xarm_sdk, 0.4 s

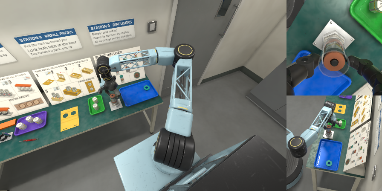R 610 98 133, 1 2 -100, 87 50 1, 47, tips 0 -37 176, 30 101 174, 0 33 178, -30 101 174. Camera 6 166 844, 54 -30 -79, -49 -87 0
arm.set_servo_cartesian([609.8, 98.4, 133.1, 179.2, -0.6, 119.8])
arm.set_gripper_position(261)
arm.move_thumb(0.0, -37.1, 175.8)
arm.move_index(30.3, 100.9, 174.2)
arm.move_middle(0.0, 33.0, 178.0)
arm.move_ring(-30.3, 100.9, 174.2)

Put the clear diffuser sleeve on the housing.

arm.set_servo_cartesian([609.6, 98.6, 133.2, 178.9, -0.4, 110.5])
arm.set_gripper_position(178)
arm.move_thumb(0.0, -25.6, 173.3)
arm.move_index(30.3, 100.8, 174.2)
arm.move_middle(0.0, 16.0, 173.5)
arm.move_ring(-30.3, 100.8, 174.2)
